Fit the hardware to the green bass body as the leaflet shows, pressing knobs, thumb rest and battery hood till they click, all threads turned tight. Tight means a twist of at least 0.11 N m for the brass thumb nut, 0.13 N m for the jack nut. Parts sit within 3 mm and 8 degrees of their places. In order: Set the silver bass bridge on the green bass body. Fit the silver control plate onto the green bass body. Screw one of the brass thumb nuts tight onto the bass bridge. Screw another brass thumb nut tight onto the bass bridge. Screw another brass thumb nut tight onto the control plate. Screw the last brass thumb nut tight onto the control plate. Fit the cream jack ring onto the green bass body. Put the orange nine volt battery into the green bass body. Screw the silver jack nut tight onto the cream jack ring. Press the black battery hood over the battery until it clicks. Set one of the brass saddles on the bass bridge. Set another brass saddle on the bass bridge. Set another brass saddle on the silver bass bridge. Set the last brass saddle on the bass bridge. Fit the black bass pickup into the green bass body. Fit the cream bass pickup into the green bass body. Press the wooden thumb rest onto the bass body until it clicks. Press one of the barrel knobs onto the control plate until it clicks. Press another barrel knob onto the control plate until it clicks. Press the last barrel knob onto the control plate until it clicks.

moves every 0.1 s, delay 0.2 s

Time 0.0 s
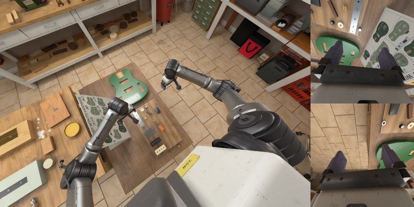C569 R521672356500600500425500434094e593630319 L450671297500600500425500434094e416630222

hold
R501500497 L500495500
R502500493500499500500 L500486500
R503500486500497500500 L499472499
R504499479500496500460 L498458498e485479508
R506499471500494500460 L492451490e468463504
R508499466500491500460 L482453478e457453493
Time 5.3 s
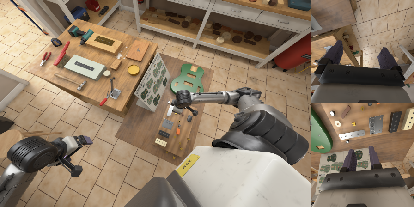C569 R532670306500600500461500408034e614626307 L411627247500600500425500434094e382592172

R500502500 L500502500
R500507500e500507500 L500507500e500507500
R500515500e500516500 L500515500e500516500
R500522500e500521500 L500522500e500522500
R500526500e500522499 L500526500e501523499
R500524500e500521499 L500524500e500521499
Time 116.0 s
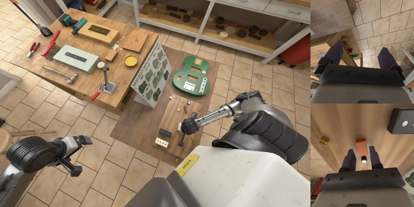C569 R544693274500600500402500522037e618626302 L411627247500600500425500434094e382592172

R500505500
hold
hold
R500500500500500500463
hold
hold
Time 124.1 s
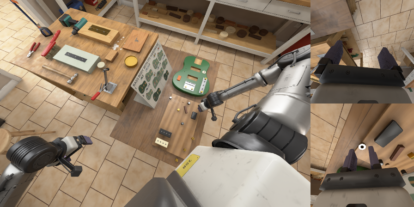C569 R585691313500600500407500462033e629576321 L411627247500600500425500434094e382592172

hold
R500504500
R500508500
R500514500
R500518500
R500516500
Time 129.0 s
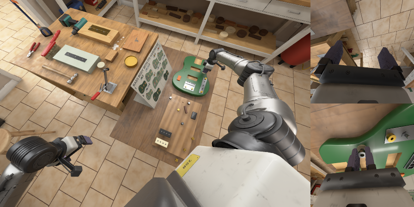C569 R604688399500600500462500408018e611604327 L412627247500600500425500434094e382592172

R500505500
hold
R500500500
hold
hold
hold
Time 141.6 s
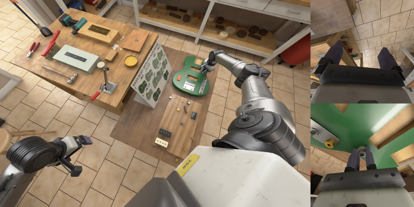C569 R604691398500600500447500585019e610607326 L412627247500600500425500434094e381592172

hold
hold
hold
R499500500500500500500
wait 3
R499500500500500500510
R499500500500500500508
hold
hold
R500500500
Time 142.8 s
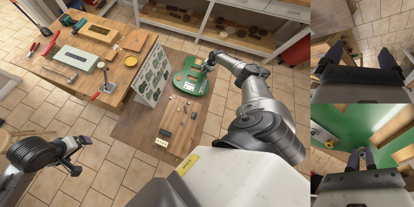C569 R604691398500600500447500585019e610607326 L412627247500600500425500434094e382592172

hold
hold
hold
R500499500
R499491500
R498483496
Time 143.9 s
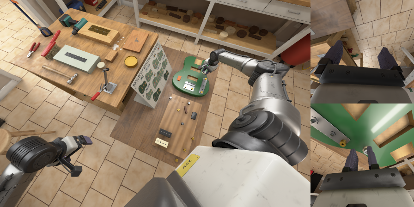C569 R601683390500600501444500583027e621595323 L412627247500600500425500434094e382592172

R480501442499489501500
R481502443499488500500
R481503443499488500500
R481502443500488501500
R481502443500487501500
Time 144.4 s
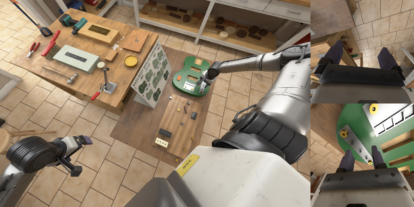C569 R591683360500600501429500571048e627573323 L412627247500600500425500434094e382592172

R480502443499487500500
R480502443499488500500
R481502444500489500500
R482504444500490500500
R482507448500491500500
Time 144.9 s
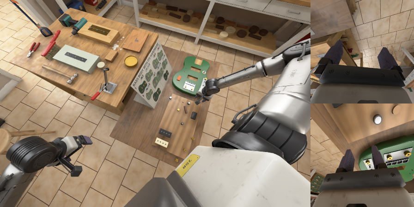C569 R580684329500600500415500553048e627571323 L411627247500600500425500434094e382592172

R483510453499493501500
R488513468499496501500
R495514483500498500500
R499509494
hold
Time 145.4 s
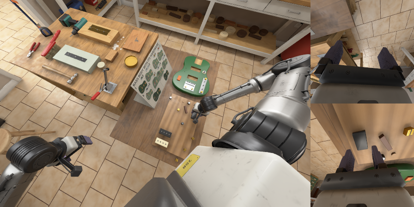C569 R572688304499600500408499540048e630586317 L411627247500600500425500434094e382592172

R500500501
hold
hold
R500504500
R500509501500499500500
R500515500
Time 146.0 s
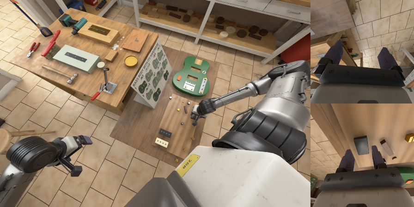C569 R571690302500600500408500539048e631589315 L411627247500600500425500434094e382592172

R500518500
R500516500
R500511500500500499500
R500505500
R500502500
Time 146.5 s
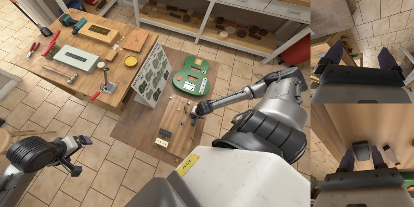C569 R571698302500600500408500538048e631596312 L411627247500600500425500434094e382592172

hold
R500500500500500500460
R500500500500500500460
R500500500500500500460
hold
R500500500500500500460
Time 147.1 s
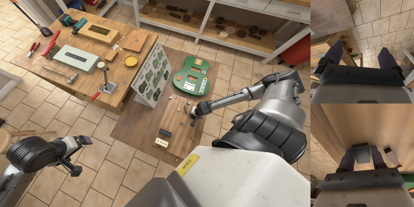C569 R571699302500600500408500539048e630598311 L411627247500600500425500434094e382592172

R500500500500500500464
hold
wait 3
R500491500
R499482503
R497473514
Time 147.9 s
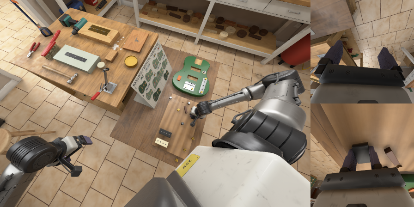C569 R571699302500600500408500539035e630598311 L411627247500600500425500434094e382592172

R492469527
R488475541
R485485551
R483493556
R483497557
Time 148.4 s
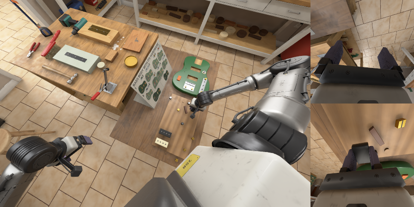C569 R568686316500600500408500538035e629586318 L412627247500600500425500434094e382592172

R483498558
R483498557
R483498557
R483499557
R483499557e474526510
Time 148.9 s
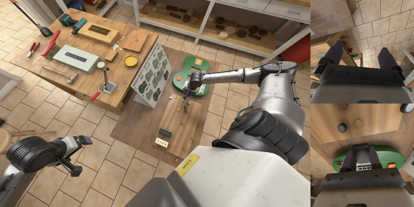C569 R558684347500600499408500538035e624594320 L412627247500600500425500434094e382592172

R483500557
R484503554501501500500
R486507546
R491512531
R496514516
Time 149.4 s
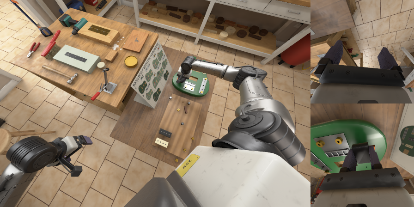C569 R549684377499600499408500539035e609609326 L412627247500600500425500434094e382592172

R500510506
R501504501
hold
hold
hold
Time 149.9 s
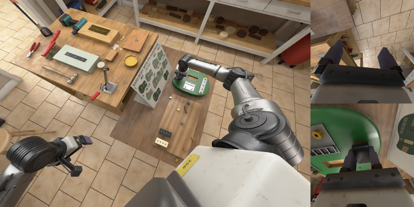C569 R547689383500600500408500539035e600614328 L412627247500600500425500434094e382592172

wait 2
R500501500
R501504500
R501505500500501500500
R500505500
R500504500
R500504500
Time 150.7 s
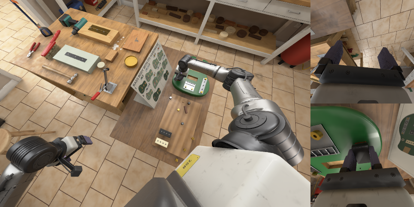C569 R548690383500600500408500540035e600615327 L411627247500600500425500434094e382592172

R500504500
R500504500
R500503500
hold
hold
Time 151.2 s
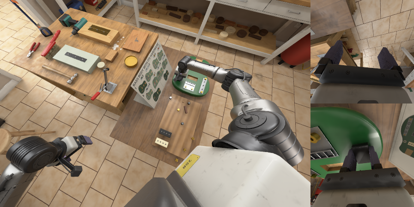C569 R548692383500600500408500540035e599616327 L411627247500600500425500434094e382592172

R500505499
R500508499
R500511499
R500514499
R500515499
R500513499
R500509499
R500505499
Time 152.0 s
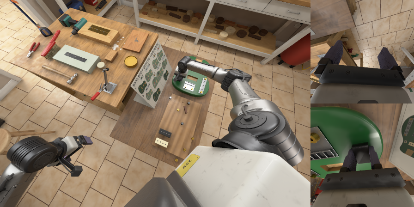C569 R548693383500600500408500540035e599617327 L412627247500600500425500434094e381592172

hold
hold
hold
R500503500
R500501500
R500500500
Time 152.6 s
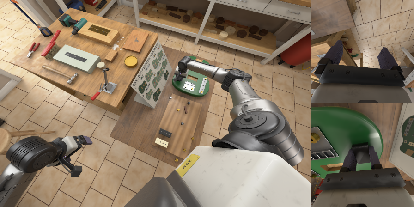C569 R548692383500600500408500540035e599617327 L412627247500600500425500434094e382592172

R500498500
hold
hold
R500500500
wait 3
R500500500500500500510
R500500500500500500508
hold
hold
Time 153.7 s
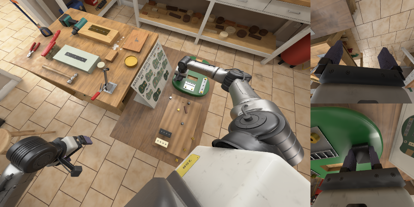C569 R548692383500600500408500540035e599617327 L411627247500600500425500434094e382592172

hold
hold
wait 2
R500490498
R500481494500498500500
R499480480500491500500
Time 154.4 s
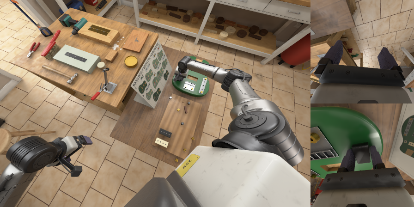C569 R548692383500600500408500540043e599616327 L411627247500600500425500434094e382592172

R497484464500483500485
R496490454499476500500
R496495453499471500500
R495498455500467500500
R496500456500466500500
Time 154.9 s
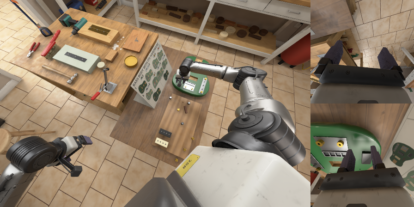C569 R546683367500600500401500513040e609609325 L412627247500600500425500434094e382592172

R496501456499465500500
R496501457499464500500
R496500458500465500500
R496500457500465500500
R496501457499466500500
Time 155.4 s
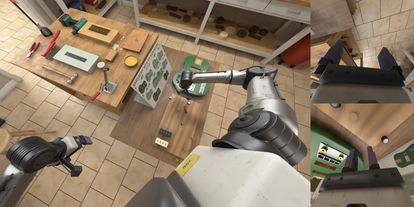C569 R544683343500600500414500450028e616604323 L411627247500600500425500434094e382592172

R496502456499468500500
R496505456500471500500
R497508459500476500500
R497512470500484500500
R498513484500491500500
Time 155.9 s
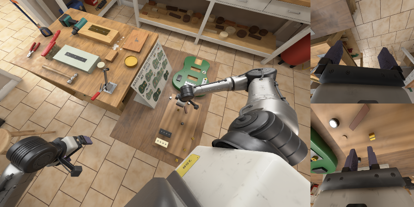C569 R542685320500600500457500410028e617605321 L412627247500600500425500434094e382592172

R500509495
R500503499500499500500
R500500500
hold
hold
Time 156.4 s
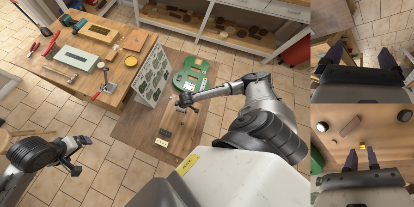C569 R542689313500600501468501405028e616610319 L412627247500600500425500434094e382592172

R500503500
R500508500
R500515499
R501518499
R501515499499499500500
R500510500
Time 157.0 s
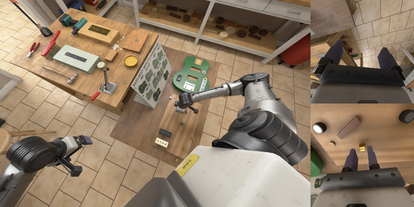C569 R542692313500600500468500405028e616612319 L412627247500600500425500434094e382592172

R500505501
hold
hold
R500500500500500500472
hold
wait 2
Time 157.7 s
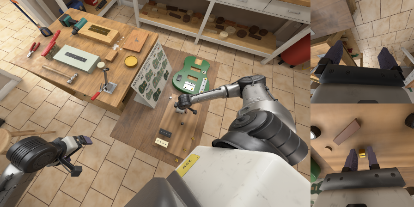C569 R542697313500600500469500405028e615614318 L412627247500600500425500434094e382592172

hold
hold
hold
hold
R500491500
R501481502
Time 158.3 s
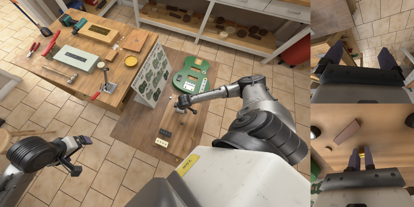C569 R542697313500600500469500405015e615614318 L412627247500600500425500434094e382592172

R505472515
R510468528500501500500
R516473543500502500500
R520483553500503500500
R521491558500503500500
